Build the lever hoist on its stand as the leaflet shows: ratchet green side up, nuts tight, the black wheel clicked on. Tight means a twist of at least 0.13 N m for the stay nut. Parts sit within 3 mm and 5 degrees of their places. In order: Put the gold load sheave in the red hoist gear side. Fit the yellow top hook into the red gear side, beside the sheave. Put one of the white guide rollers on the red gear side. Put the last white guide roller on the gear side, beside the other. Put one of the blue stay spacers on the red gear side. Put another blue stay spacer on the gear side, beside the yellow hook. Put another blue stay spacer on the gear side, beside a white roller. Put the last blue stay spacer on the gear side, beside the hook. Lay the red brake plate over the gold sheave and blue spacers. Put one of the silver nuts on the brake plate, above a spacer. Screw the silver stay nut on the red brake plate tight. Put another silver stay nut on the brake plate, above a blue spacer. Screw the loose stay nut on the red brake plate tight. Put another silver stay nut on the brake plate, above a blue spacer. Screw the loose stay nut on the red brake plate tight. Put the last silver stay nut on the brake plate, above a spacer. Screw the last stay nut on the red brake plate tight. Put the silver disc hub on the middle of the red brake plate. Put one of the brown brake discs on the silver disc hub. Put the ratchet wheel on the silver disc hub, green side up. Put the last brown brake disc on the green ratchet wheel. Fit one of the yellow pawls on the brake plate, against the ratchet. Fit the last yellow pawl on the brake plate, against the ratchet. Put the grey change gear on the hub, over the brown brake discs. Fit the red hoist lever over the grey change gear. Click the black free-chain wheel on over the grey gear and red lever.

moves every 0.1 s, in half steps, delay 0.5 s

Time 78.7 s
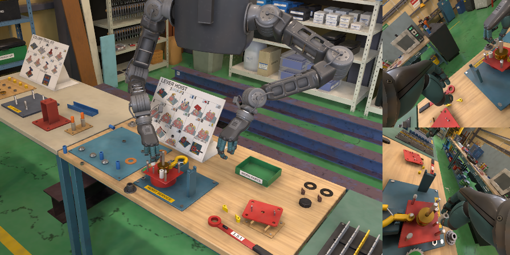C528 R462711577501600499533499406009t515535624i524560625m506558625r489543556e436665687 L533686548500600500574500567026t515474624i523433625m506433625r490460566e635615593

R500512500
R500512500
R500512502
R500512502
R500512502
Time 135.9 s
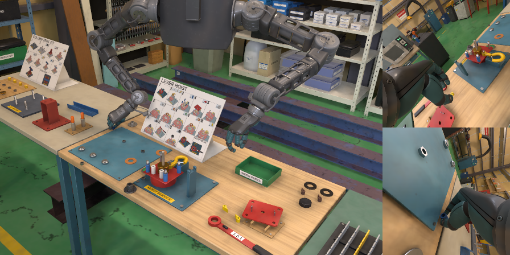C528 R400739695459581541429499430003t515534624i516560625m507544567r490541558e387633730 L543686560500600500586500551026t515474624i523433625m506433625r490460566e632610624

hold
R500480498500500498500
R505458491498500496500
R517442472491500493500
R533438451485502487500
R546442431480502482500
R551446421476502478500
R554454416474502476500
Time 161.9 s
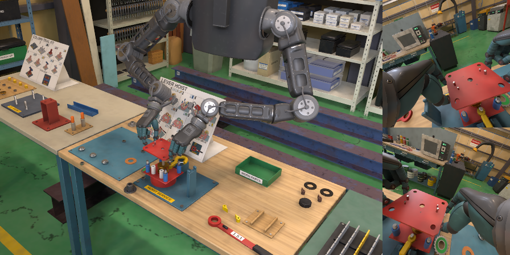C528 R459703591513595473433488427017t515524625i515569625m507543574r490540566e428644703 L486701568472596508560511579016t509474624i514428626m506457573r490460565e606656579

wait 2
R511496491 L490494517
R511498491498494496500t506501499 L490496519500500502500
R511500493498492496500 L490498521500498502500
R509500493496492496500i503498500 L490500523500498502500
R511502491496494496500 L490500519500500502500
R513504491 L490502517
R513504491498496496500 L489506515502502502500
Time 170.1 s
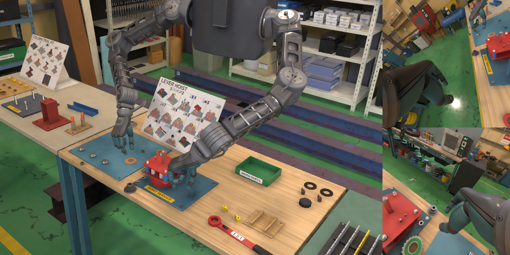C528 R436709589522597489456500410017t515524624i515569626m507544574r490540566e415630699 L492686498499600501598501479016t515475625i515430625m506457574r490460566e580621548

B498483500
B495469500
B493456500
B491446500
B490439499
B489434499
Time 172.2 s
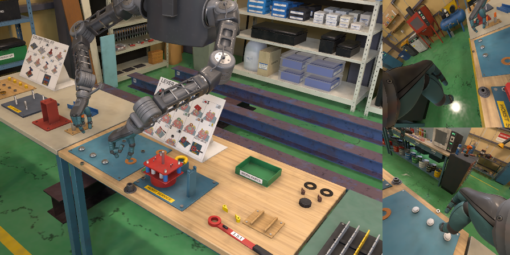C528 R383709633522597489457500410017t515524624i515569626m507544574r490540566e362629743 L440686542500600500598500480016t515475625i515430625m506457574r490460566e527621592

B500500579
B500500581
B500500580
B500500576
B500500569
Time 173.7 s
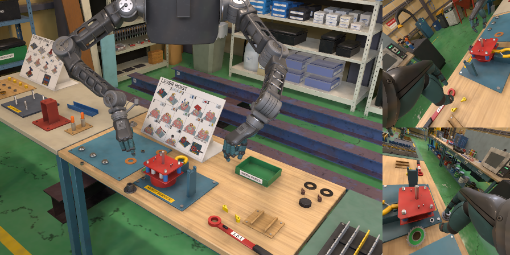C528 R442709586524597503514500401017t515524624i515569626m507544574r490540566e363629666 L539686541499600500593501537016t515475625i515430625m506457574r490460566e584621632

Re506518516
Re510530525
Re513536531
R500498498e515534529
Re519536530
Re519532528
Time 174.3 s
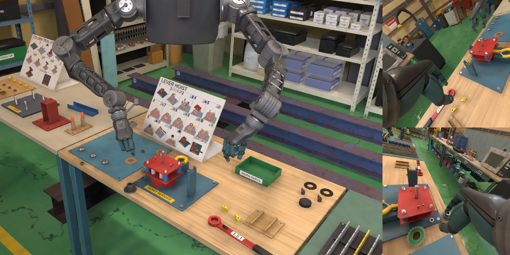C528 R441709586524597503513500401017t515524624i515569626m507544574r490540566e363629666 L538686541500600500593500537016t515475625i515430625m506457574r490460566e584621632

hold
hold
hold
hold
hold
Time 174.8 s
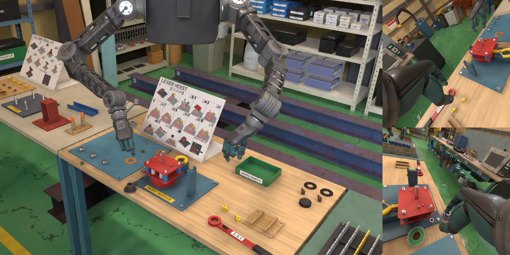C528 R441709586524597504513500401017t515524624i515569626m507544574r490540566e366638673 L538686541500600500593500537016t515475625i515430625m506457574r490460566e584621632

Rt500498501i500503501
Rt500489502i500513502
Rt501480502i500522501
Rt501471499i500529498
Ri501520497
Rt500484497i501513497
hold
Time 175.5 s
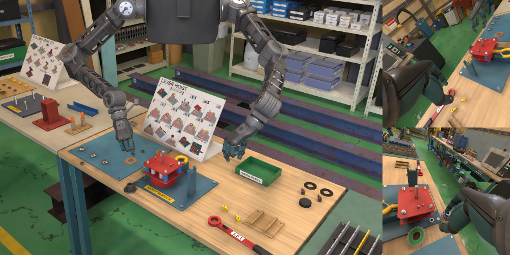C528 R441709586524597503513500401019t514523624i515570626m507544574r490540566e368640675 L538686541500600500593500537016t515475625i515430625m506457574r490460566e584621632

hold
hold
R509518493t500505502i500498501
R519540488t500516501i500488501
R529560483t500514501
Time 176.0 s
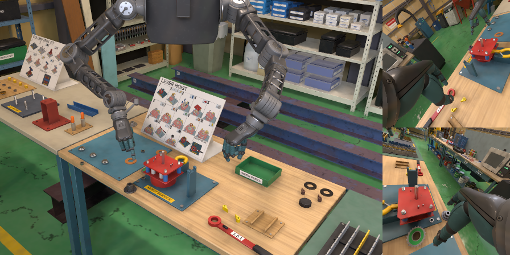C528 R441709586524597503513500401066t515491624i515601625m506544574r490540566e368640675 L538686541500600500593500537016t515475625i515430625m506457574r490460566e584621632

R527570483t500510500i499488495
R521570486i499488487
R515566491t500501497i501487483
R507554493498498500500t500505493i501490488
R504544496t501511485i502490495
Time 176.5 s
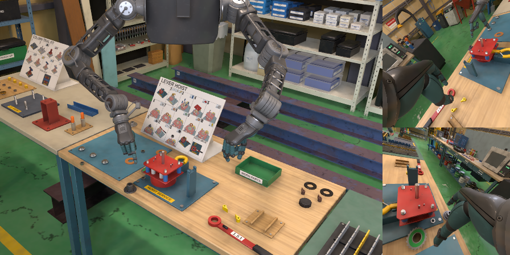C528 R444714585524597504513500401058t515497625i516596626m506544574r490540566e370642675 L538686541500600500593500537016t515475625i515430625m506457574r490460566e584621632

R502530498t500510484i501492499
R502520500t501509489
R502510500t501509496
Rt500504500i500498500
Rt500501499i501496499m500500499r500500499
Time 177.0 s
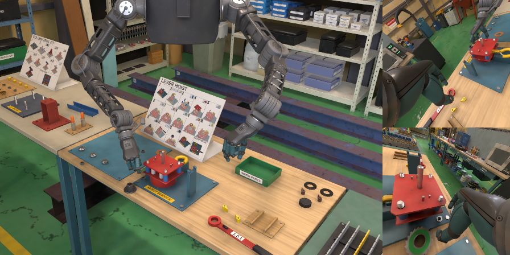C528 R448730582524597503514500401037t516508621i516576608m506544574r490540566e380650672 L538686541500600500593500537016t515475625i515430625m506457574r490460566e584621632

Rt500502499i500499500m500500501r501500500
R500500500t500502499m500500501r500499500
Rt500503499i500499499m500500499r500500499
Rt501502500i500501500m499500500r499500500
hold
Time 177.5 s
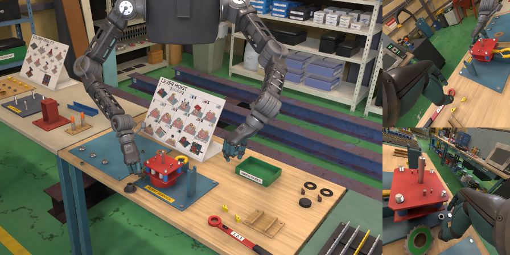C528 R448734582524597503514500401019t517522607i517568608m506544574r490540566e383652672 L538686541500600500593500537016t515475625i515430625m506457574r490460566e584621632

Rm500500501r500500501
R502502500500498500500
R504506498500494500500
R506508495500492500500
R506508495500490500500
R508508497500490500500
R508510497500490500500
R508510497500490500500
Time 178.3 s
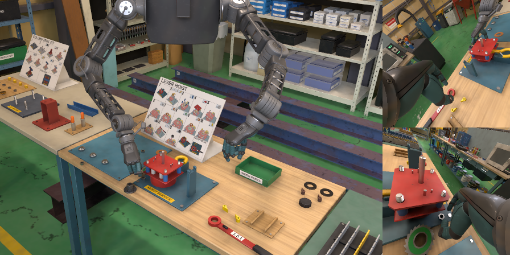C528 R448734582524597503515500401016t518525606i517568608m506544574r490540566e383652672 L538686541500600500593500537016t515475625i515430625m506457574r490460566e584621632

R508508495500490500500
R504508496500492500500
R504510498
R502512500
R502512502
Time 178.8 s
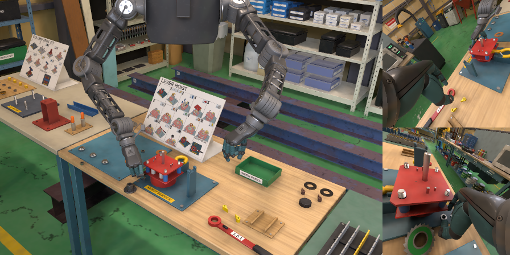C528 R450736581524597505523500403016t518525606i517568608m506544574r490540566e383651668 L538686541500600500593500537016t515475625i515430625m506457574r490460566e584621632

R500510500
R498510500
R500508500
R500508500
R500506500
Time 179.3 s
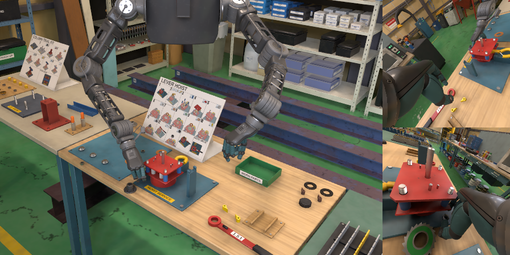C528 R451739581524597507528500404016t518525606i517568608m506544574r490540566e384650665 L538686541500600500593500537016t515475625i515430625m506457574r490460566e584621632

R500506500
R500506500
R500508500
R500500500
Rt499500501
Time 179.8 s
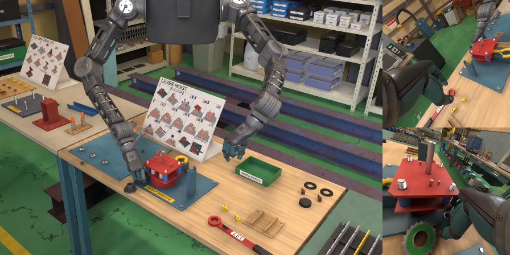C528 R451741581524597507528500404016t518525606i517568608m506544574r490540566e385651664 L538686541500600500593500537016t515475625i515430625m506457574r490460566e584621632

hold
hold
hold
hold
Rt500505500i500496500
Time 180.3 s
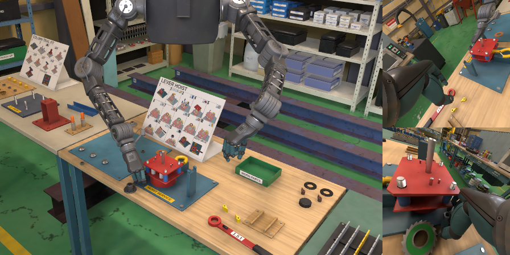C528 R451742581524597507528500404016t518525606i517568607m506544574r490540566e386651664 L538686541500600500593500537016t515475625i515430625m506457574r490460566e584621632

Ri500495500
hold
Rt500502500i501495500
Rt500502500i501495500
Rt500502500i501495500
Rt500503500i500495500
Rt500500499i500499499m500500499
Rt500503498i500497497m500500497r500500497
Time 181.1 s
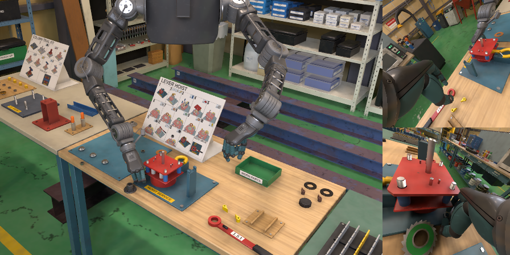C528 R451742581524597507528500404009t518529606i518564608m506544574r490540566e386651664 L538686541500600500593500537016t515475625i515430625m506457574r490460566e584621632

Rt501504498i501496497
R500500500t500502499i500498499m500500497r500500497
Ri501497499m500500497r500500497
Rm500500497
Rt499501500m500500497r500501498
hold
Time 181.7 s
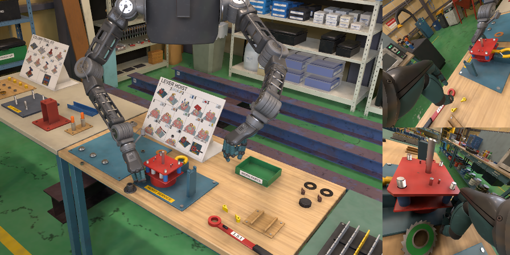C528 R451742581524597507528500404006t518531606i518560608m506544573r490540565e386651664 L538686541500600500593500537016t515475625i515430625m506457574r490460566e584621632

hold
R494500505
R489500509
R485500511
R487496511
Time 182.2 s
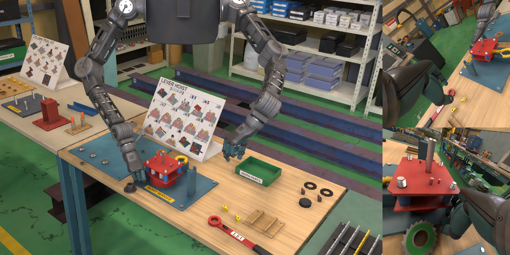C528 R451742581524597507528500404005t518532606i519560608m506544568r490541561e386651664 L538686541500600500593500537016t515475625i515430625m506457574r490460566e584621632

R491478507
R490456503
R488430499502498500500
R488410497502494500500
R496394496500484500500
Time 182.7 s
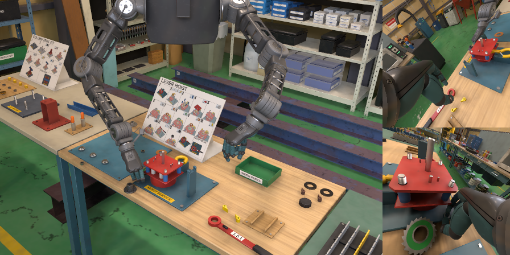C528 R449742582524597507528500404005t517532606i519560608m506544567r490541560e384651666 L538686541500600500593500537016t515475625i515430625m506457574r490460566e584621632

R506392497500470500500t500501499i500496499
R516400498500462500500t500502498i500495498r500500499
R522410496500460500500m500501498r500501498
R530420497502458498500t501503498i501494497r500501498
R534428497502458498500m500500497r500501498
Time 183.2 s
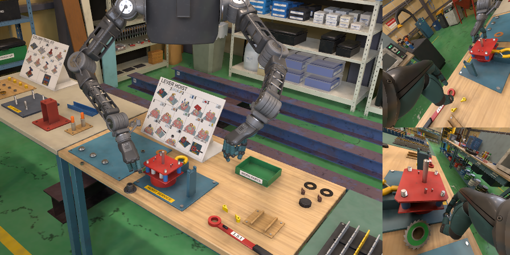C528 R446729583524597507529500404005t517532606i519560608m506544567r490541560e376645667 L538686541500600500593500537016t515475625i515430625m506457574r490460566e584621632

R538434496502458500500t500504498m500500498r500501498
R544440496500460500500t500503498r500501498
R550446495500460500500t500501499i501496498r500500499
R552452495500460500500m500500501r500499501
R558456494500460500500t499500499m500500503r500499503
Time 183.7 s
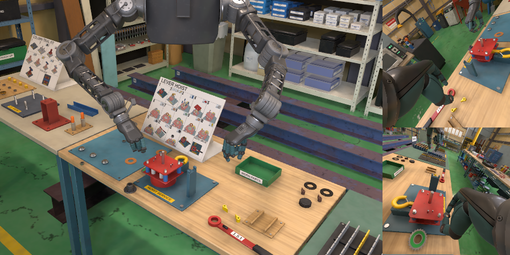C528 R450705583520597514556500417005t518532606i518560608m506545566r490542559e369632660 L538686541500600500593500537016t515475625i515430625m506457574r490460566e584621632

R562460494500460500500
R570464493502460500500i500497498
R576470493500460500500
R586478492500460500500e577500440
R590492493500460500500e587498441
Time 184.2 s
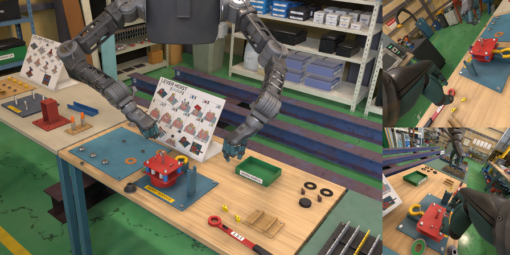C528 R461690582514597520581500442005t518532606i518560608m506544564r490543557e374630650 L538686541500600500593500537016t515475625i515430625m506457574r490460566e584621632

R582520494500466500500t500502500i501496499
R564554496500476500500t500502499i501496498
R530586497500486500500t500503499i501495498m500500499r500500499
R502600498t500503498m500500498r500500498
R486600497t500504498i501494497m500500497r500501498
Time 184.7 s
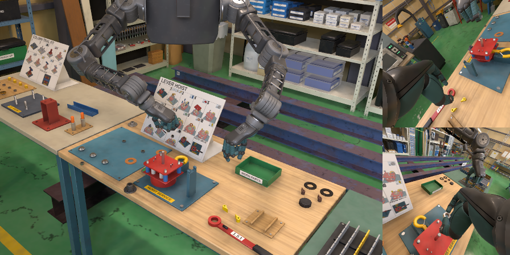C528 R479682581507597524596500473006t518531606i518560608m506544567r490542559e389631636 L538686541500600500593500537016t515475625i515430625m506457574r490460566e584621632

R486588499r500501498
R488572499
R490556499t500503498
R492542499t500501499i501496498
R496528498i500497498m500500502r500499502
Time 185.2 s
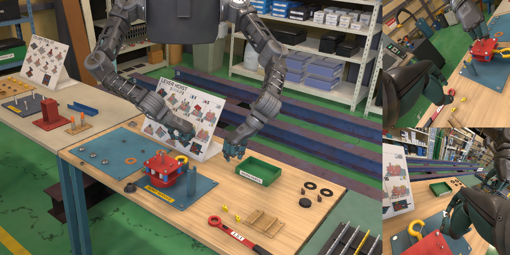C528 R491696580502597525600500493005t518532606i518560608m506545566r490542558e407636631 L539686541500600500593500537016t515475625i515430625m506457574r490460566e584621632

R498514498t499500499m500500503
Rr500499503
Rm500500502
hold
hold
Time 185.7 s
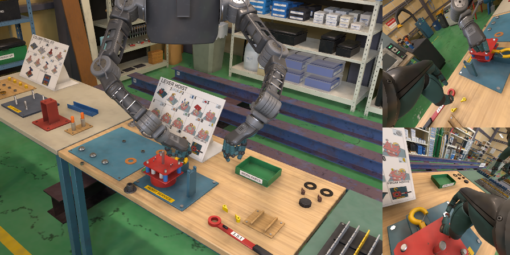C528 R488713580502597525600500492005t518532606i518560608m506544564r490543556e412641634 L538686541500600500593500537016t515475625i515430625m506457574r490460566e584621632

R500502500
R500504500500500498500
R502506500
R502506498502500498500
R502506498502500498500
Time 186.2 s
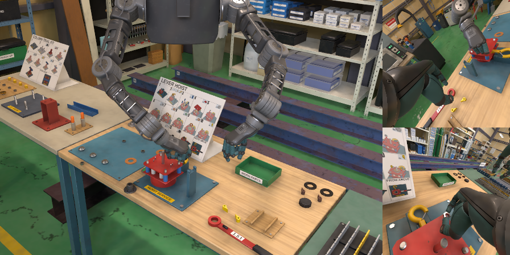C528 R488715579502597525600500492006t517531606i518560608m506544567r490542560e412641634 L538686541500600500593500537016t515475625i515430625m506457574r490460566e584621632

R502506498
R500508500
R500510500
R500510500
R500508500
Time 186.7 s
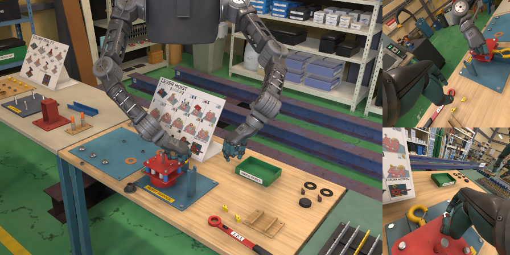C528 R488716579504597526600498492006t517531606i518560608m506544567r490542560e413642634 L538686541500600500593500537016t515475625i515430625m506457574r490460566e584621632

R500508500
R500508500
R500506500
R498504500t501502499
Ri500497499
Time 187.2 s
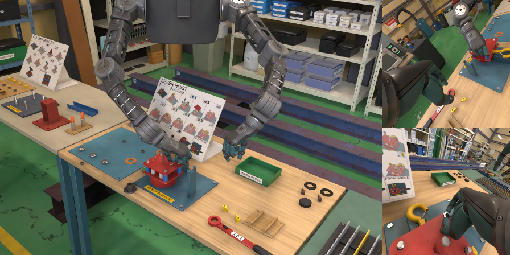C528 R489719579504597526600498492006t517531606i518560608m506544567r490542560e415642634 L538686541500600500593500537016t515475625i515430625m506457574r490460566e584621632

R498502500
Ri501496499
R500502500500504500500t500503499i501494498m500500499r500500499
R498502500500524500500t500505498i501493497m500500498r500501498
R498504502500546500500t500506497i501492496m500500497r500501497
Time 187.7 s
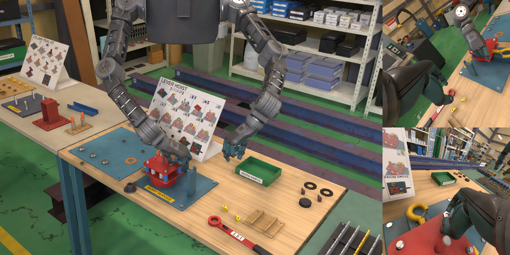C528 R489720579504597526600498492005t518532606i518560607m506544567r490542560e416643634 L538686541500600500593500537016t515475625i515430625m506457574r490460566e584621632

R496504502500558500500
R496504504500560500500m500501498
R496502504500562500500r500500499
R498502504500562498500
R498502504502562498500
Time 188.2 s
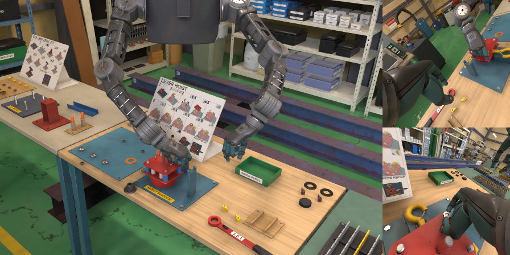C528 R489720579507597525598498482005t518532606i518560608m506544566r490542558e414643635 L538686541500600500593500537016t515475625i515430625m506457574r490460566e584621632

R501502506502560498500
R501502506500560500500
R500502504500556500500
R500502504500538500500
R502502502500518500500
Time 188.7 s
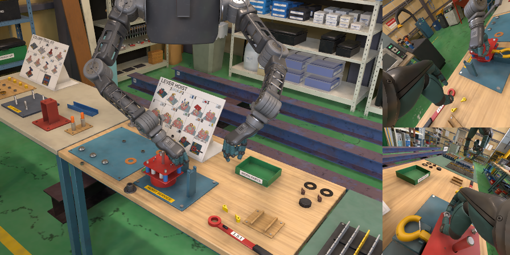C528 R488720579518597518577498436005t518532606i518560608m506545563r490543556e401647644 L538686541500600500593500537016t515475625i515430625m506457574r490460566e584621632

R502502502
hold
hold
R502498502500496500500t500503498i501496498
R502496502500490502500t501500500i500499500
